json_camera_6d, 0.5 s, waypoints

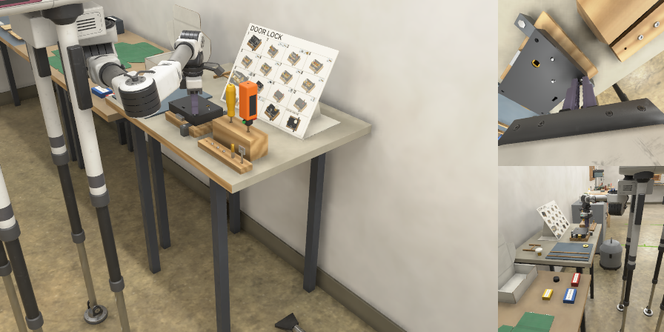R -175 -184 1727, -1 86 51, 15 50 -85, 8. Base. Camera 1691, 0 -86 -51
{"arm": {"position": [-0.175, -0.184, 1.727], "rotation": [0.988, -0.072, 0.133, 0.151, 0.503, -0.851], "gripper": 0.008}, "base": [0.000, 0.000, 0.000]}

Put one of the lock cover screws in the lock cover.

{"arm": {"position": [-0.175, -0.178, 1.731], "rotation": [0.988, -0.072, 0.134, 0.152, 0.503, -0.851], "gripper": 0.000}, "base": [0.000, 0.000, 0.000]}
